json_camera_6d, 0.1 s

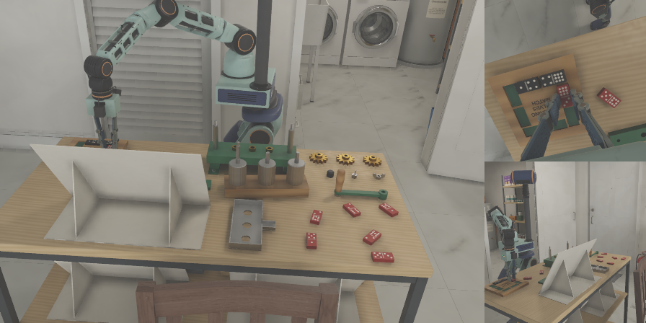R -464 -58 1536, -4 86 51, 100 6 -3, 26. Base. Camera 794, 3 -86 -51
{"arm": {"position": [-0.464, -0.058, 1.536], "rotation": [0.060, -0.508, 0.859, 0.998, 0.062, -0.033], "gripper": 0.026}, "base": [0.000, 0.000, 0.000]}

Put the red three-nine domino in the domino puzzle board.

{"arm": {"position": [-0.464, -0.057, 1.537], "rotation": [0.060, -0.509, 0.859, 0.998, 0.062, -0.033], "gripper": 0.040}, "base": [0.000, 0.000, 0.000]}
